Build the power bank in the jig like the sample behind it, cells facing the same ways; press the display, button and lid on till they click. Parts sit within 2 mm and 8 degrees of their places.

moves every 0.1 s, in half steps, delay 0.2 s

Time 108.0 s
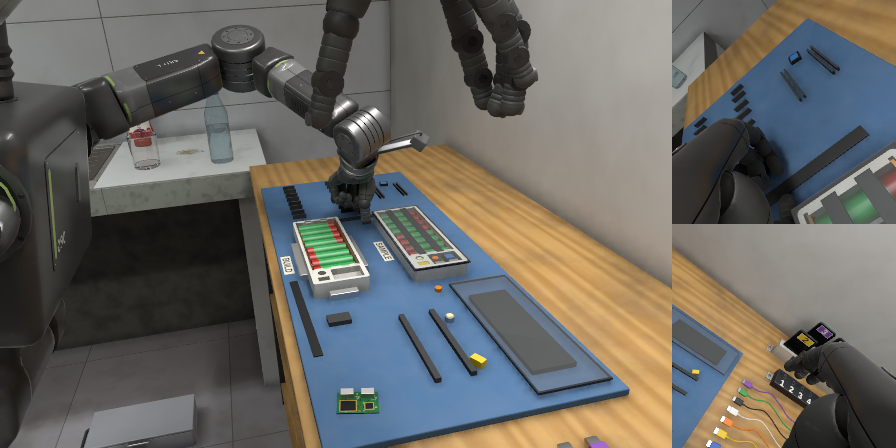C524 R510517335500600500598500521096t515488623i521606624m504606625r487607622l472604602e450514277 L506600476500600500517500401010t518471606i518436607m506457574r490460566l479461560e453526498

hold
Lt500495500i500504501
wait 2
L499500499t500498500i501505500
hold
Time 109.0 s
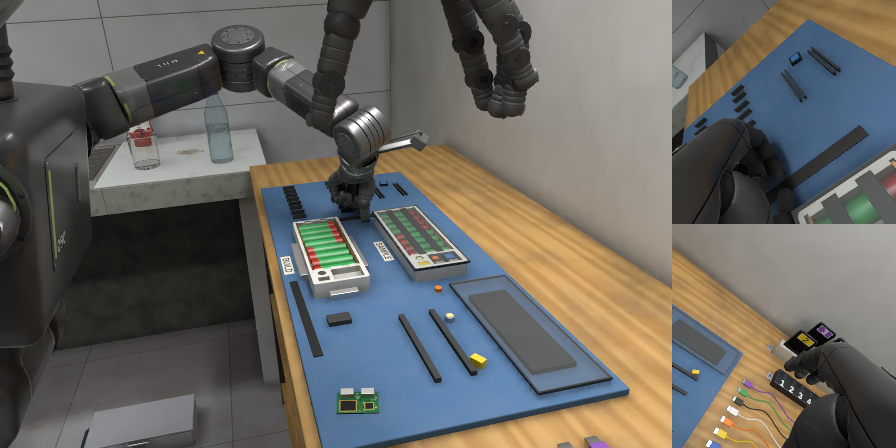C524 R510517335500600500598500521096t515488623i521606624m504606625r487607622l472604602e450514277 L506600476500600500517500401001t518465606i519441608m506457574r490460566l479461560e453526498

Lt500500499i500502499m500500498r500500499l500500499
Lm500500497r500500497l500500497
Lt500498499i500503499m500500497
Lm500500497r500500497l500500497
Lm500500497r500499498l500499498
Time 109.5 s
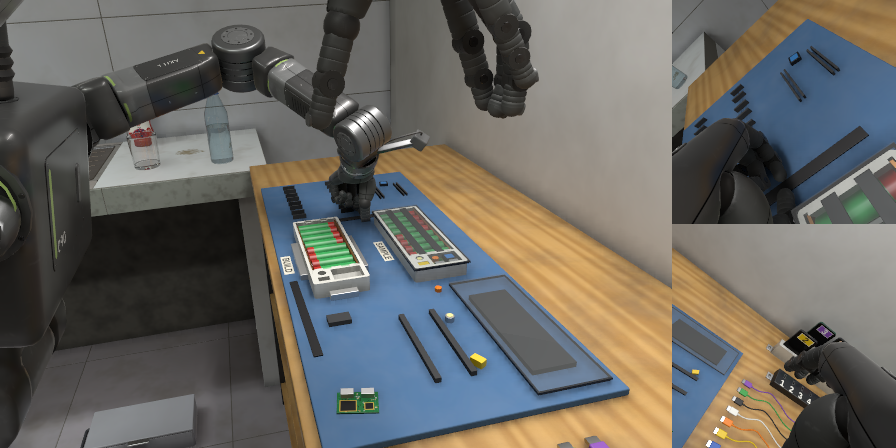C524 R510517335500600500598500521096t515488623i521606624m504606625r487607622l472604602e450514277 L506600476500600500517500401001t517466606i518443608m507456572r490460564l479461558e453526498

Lr500499498
hold
Lm500500499
L497498500
L497496500
L499494501
L499486501
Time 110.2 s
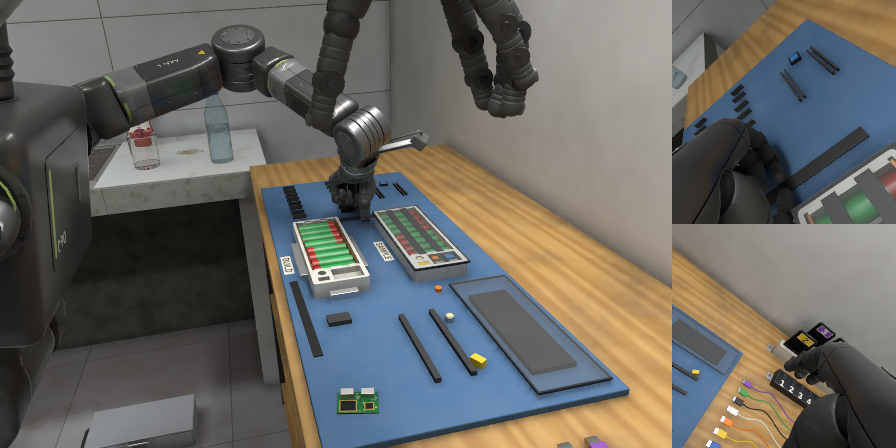C524 R510517335500600500598500521096t515488623i521606624m504606625r487607622l472604602e450514277 L506600476500600500517500401001t517466606i518443608m507456568r490459561l479460555e453526498

L499476501
L497468500500502500500
L496464499500504500500
L494460492500510500500
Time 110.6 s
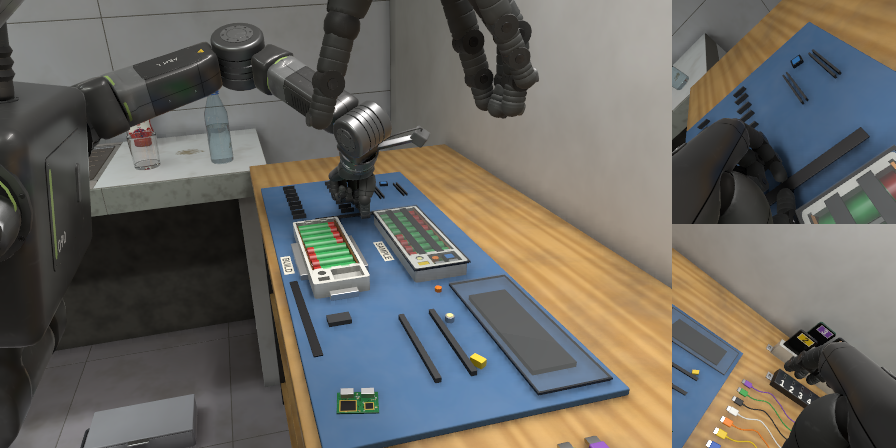C524 R510517335500600500598500521096t515488623i521606624m504606625r487607622l472604602e450514277 L506598476500600500517500401001t517466606i518443608m507456568r490459561l479460555e453525498

L493458485501518499500
L491466478501528499500
L488476472503536497500
L487486471503540497500e492478500
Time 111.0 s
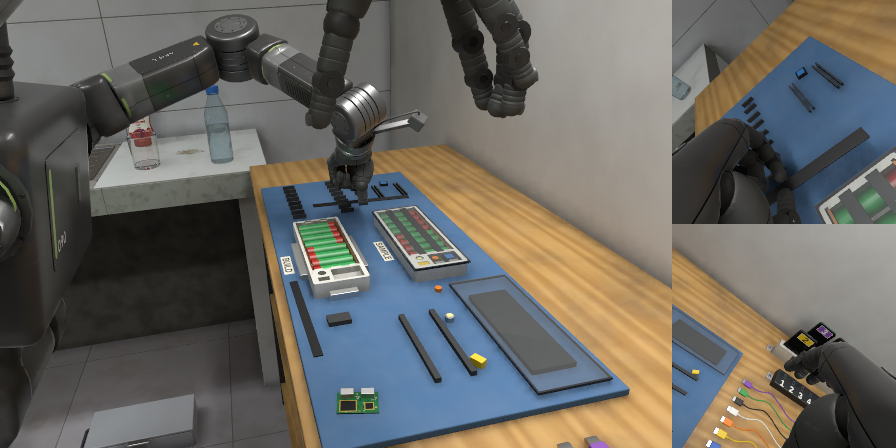C524 R510517335500600500598500521096t515488623i521606624m504606625r487607622l472604602e450514277 L506590474501600500510500401001t517466606i518443608m507456568r490459561l479460555e451521498

L487492471503540497500
L487496468503540497500
L487498468503540497500
L487498468503540497500
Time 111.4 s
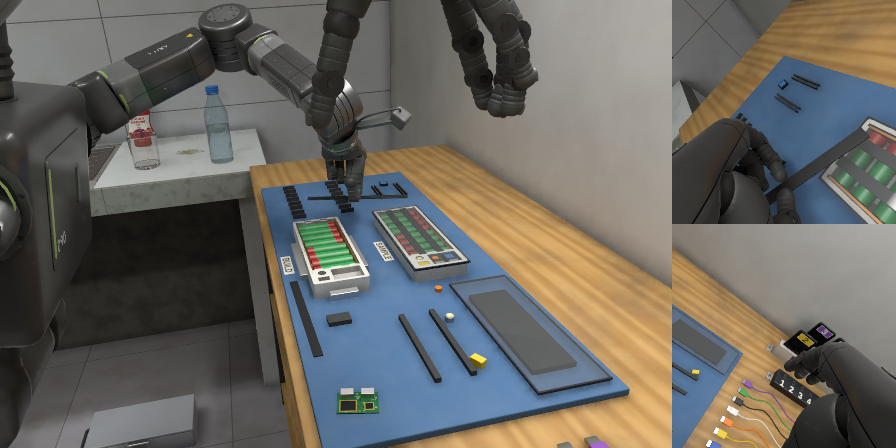C524 R510517335500600500598500521096t515488623i521606624m504606625r487607622l472604602e450514277 L504587468503600502484502401001t517466606i518443608m507456568r490459561l479460555e449516499

L487498471503540497500
L487498471501540496500
L487498471501540496500e490488504
L487498471503538497500e492490506
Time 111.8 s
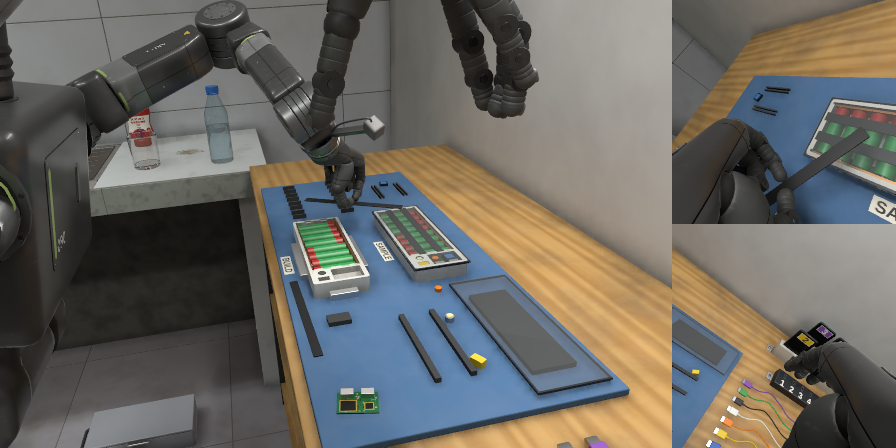C524 R510517335500600500598500521096t515488623i521606624m504606625r487607622l472604602e450514277 L501587461505600503457505410001t517466606i518443608m507456568r490459561l479460555e447515500

L487498468503540497500e493494504
L487500468501540499500
L487500471503540497500
L487496471503540497500
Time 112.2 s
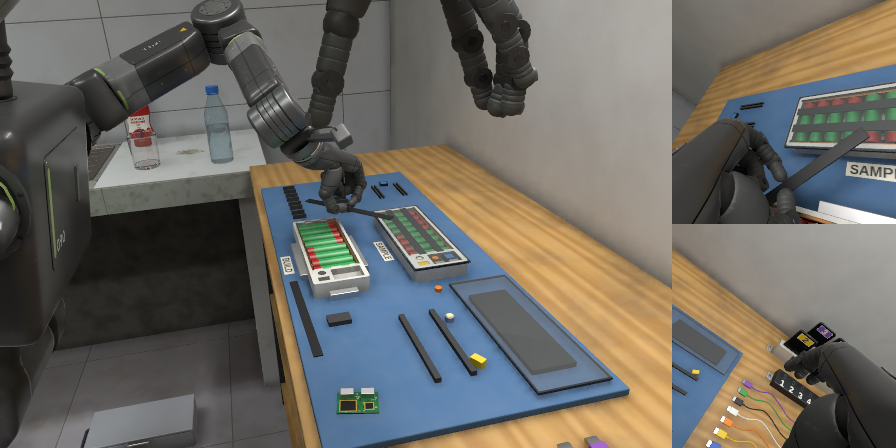C524 R510517335500600500598500521096t515488623i521606624m504606625r487607622l472604602e450514277 L499587455508600503433508426001t517466606i518443608m507456568r490459561l479460555e446513501

L485498469503540497500
L485498469501538496500e492496506
L487500471501538496500
L487502471503540497500
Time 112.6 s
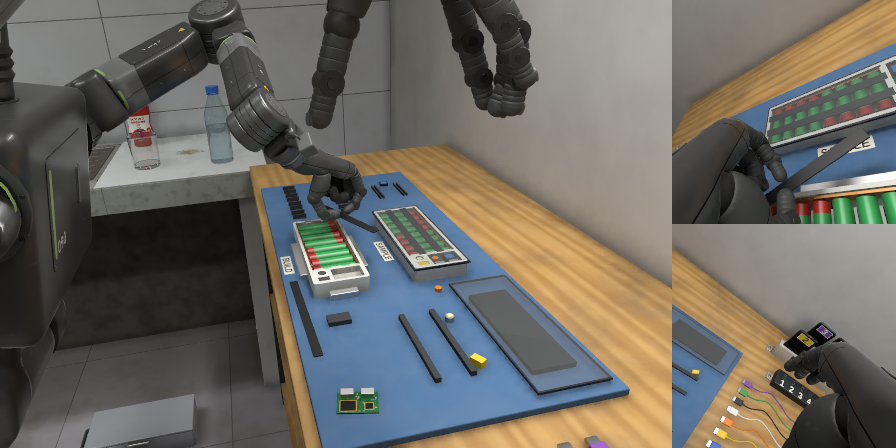C524 R510517335500600500598500521096t515488623i521606624m504606625r487607622l472604602e451514277 L497587448511599503415511448001t517466606i518443608m507456568r490459561l479460555e444514503

L488508472501536499500
L491516480501526499500
L494520489500516500500
L496516496
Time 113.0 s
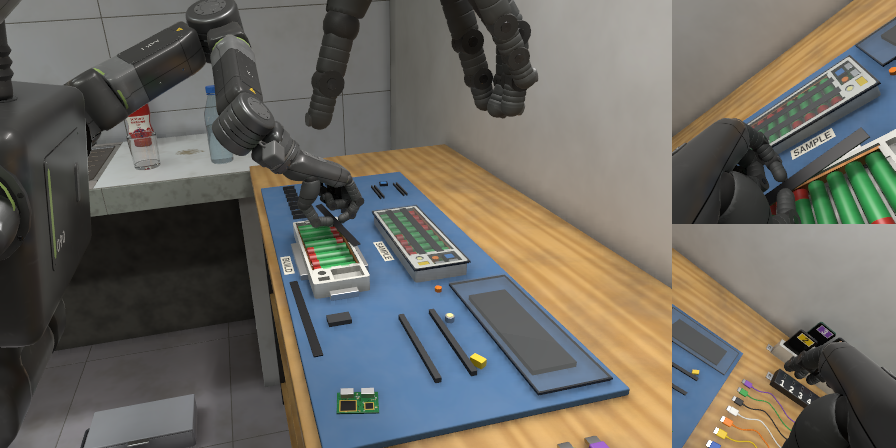C524 R510517335500600500598500521096t515488623i521606624m504606625r487607622l472604602e450514277 L495588442513599501405513472001t517466606i518443608m507456568r490459561l479460555e443514505

L497506500499502499500
hold
hold
hold
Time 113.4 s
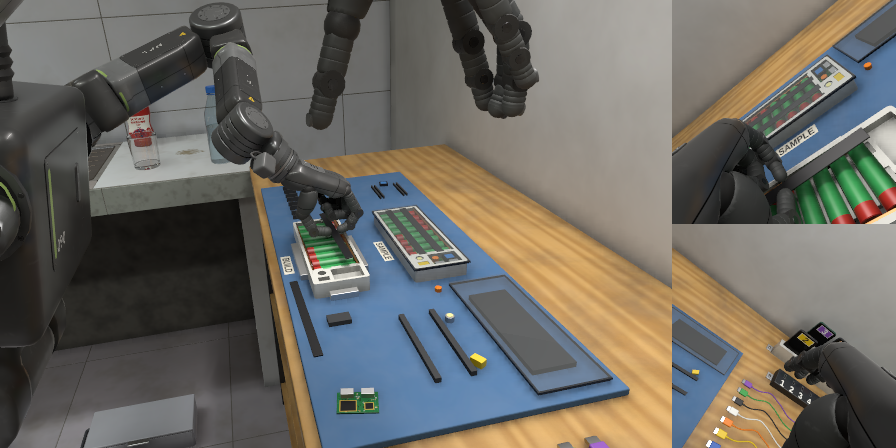C524 R510517335500600500598500521096t515488623i521606624m504606625r487607622l472604602e450514277 L494591440514599500403513479001t517466606i518443608m507456568r490459561l479460555e443516506

L497500503499502499500
L497504503494506497500
L496508504493506499500
L496510504496504499500
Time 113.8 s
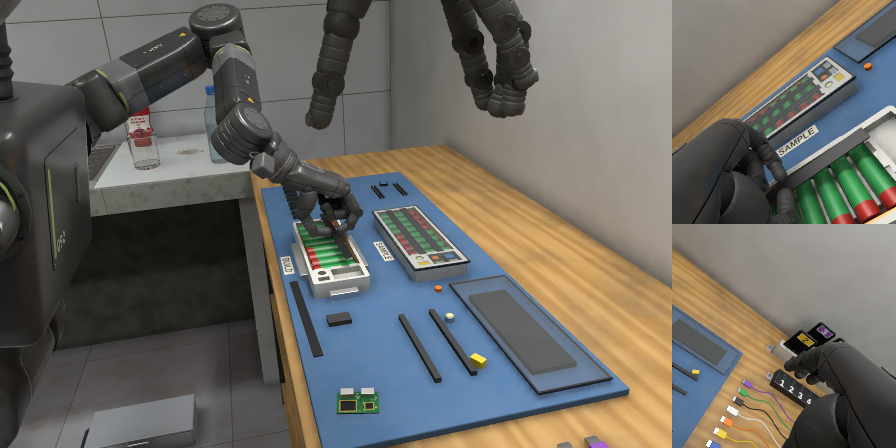C524 R510517335500600500598500521096t515488623i521606624m504606625r487607622l472604602e450514277 L494591440514599499403514480001t517466606i518443608m507456568r490459561l479460555e443516506

L499508501
L497506500
L499502501e501498499
L497500506e497492500
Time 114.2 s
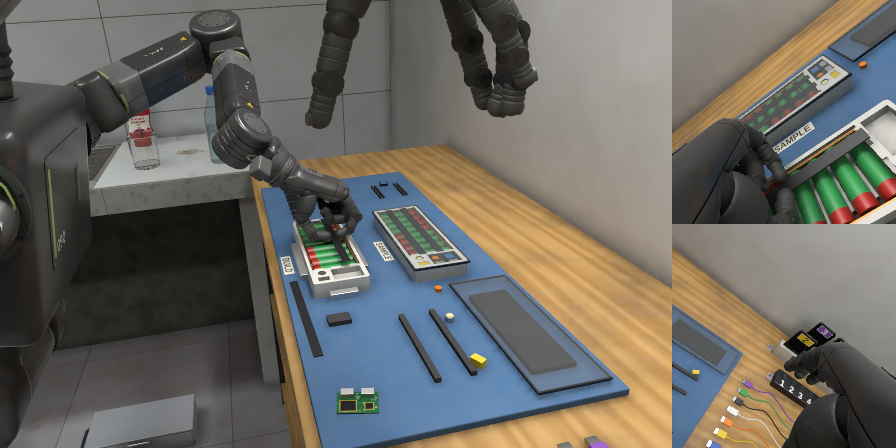C524 R510517335500600500598500521096t515488623i521606624m504606625r487607622l472604602e450514277 L494593441515599497403514482001t517466606i518443608m507456568r490459561l479460555e442519509

L497498506e497496500
L497498503
L496502501
L496502501
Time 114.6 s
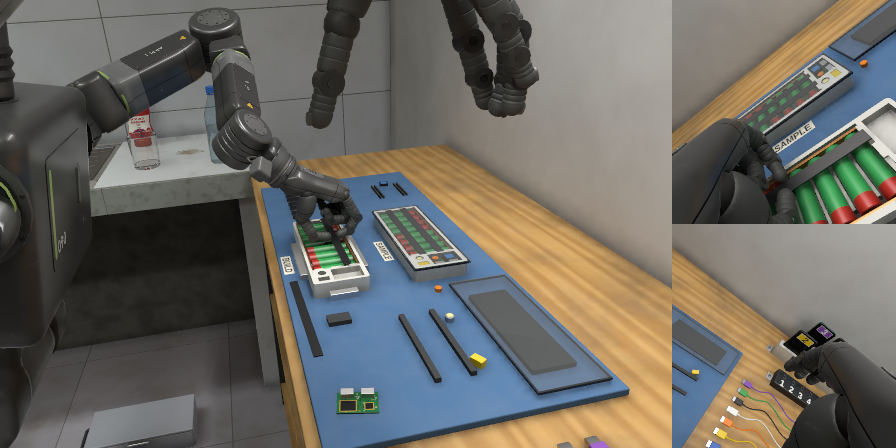C524 R510517335500600500598500521096t515488623i521606624m504606625r487607622l472604602e450514277 L494594441515599497403514482001t517466606i518443608m507456568r490459561l479460555e441518508

L494500500
L493500502499500501500
L494500500497500509500
L499500501496500521500
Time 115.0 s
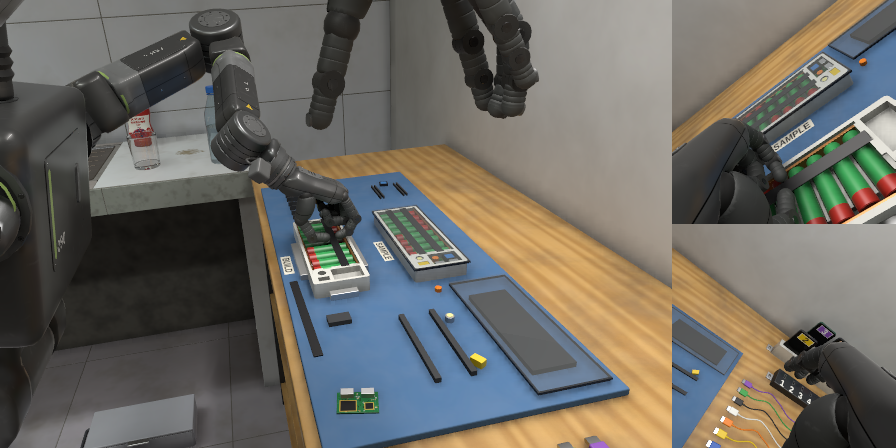C524 R510517335500600500598500521096t515488623i521606624m504606625r487607622l472604602e450514277 L493594441515599497403514482001t517466606i518443608m507456568r490459561l479460555e442519509

L501498501495500523500i501503498
L501498501496502516500
L501498501
hold
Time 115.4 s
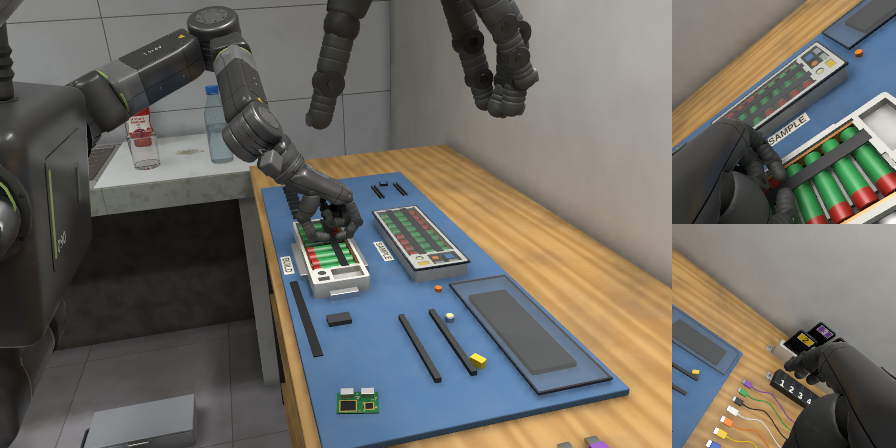C524 R510517335500600500598500521096t515488623i521606624m504606625r487607622l472604602e450514277 L493595441503600494402502482001t517465606i519443608m507456568r490459561l479460555e441517509

hold
hold
Lt500499500i500501500
L497496500t500499500i500499500
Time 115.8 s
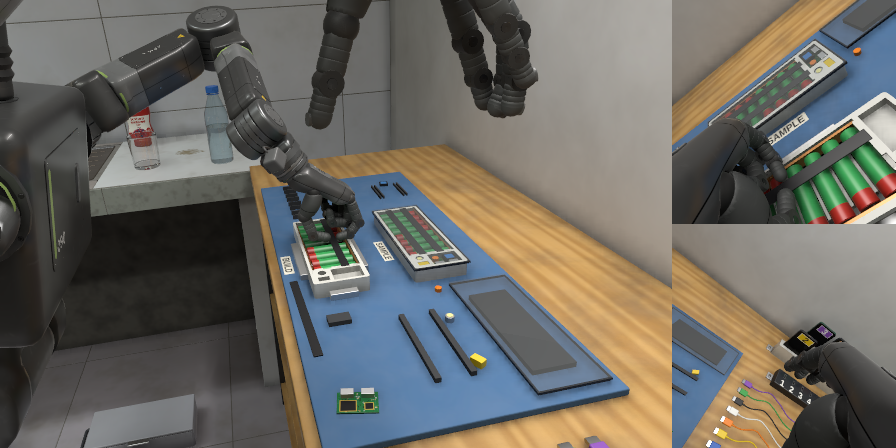C524 R510517335500600500598500521096t515488623i521606624m504606625r487607622l472604602e450514277 L493595441501600494402500483001t518466606i519443607m507456568r490459561l479460555e441517509

Lt500501500
Lt500502500i500498500
L499498501t500504500i499495500m500500501r500500501l500500501
L499496501i499495500m500500503r500500502l500500502
L499492501i499496500m500500504r500501503l500501503
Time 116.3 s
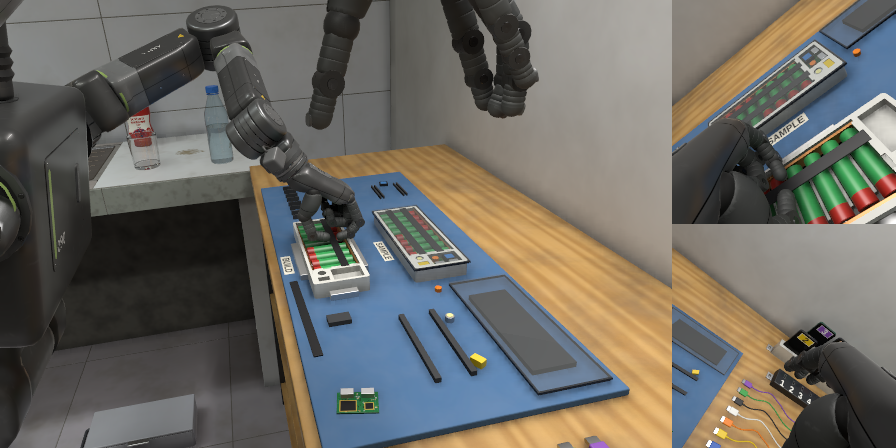C524 R510517335500600500598500521096t515488623i521606624m504606625r487607622l472604602e450514277 L493594441501600494402500483003t518467606i519441608m507456568r490459561l479460555e441517509

L499486501m500500504r500501503
Ll500501502
Lm500500502r500500502
hold
